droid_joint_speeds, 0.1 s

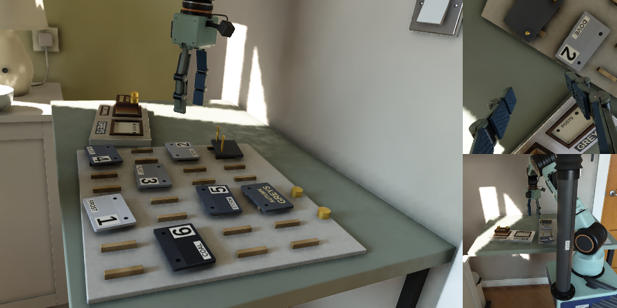R joints -43 37 -41 80 25 72 53, 559 173 103, -1 2 -100, -79 -61 0, 76. Torso joints 261. Base. Camera 195 -588 319, 50 78 -37, 86 -50 11

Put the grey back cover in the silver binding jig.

[0.70, 0.03, 0.38, -0.13, -0.16, -0.04, -1.86, 0.45, 0.000, 0.000, 0.000, 0.00]
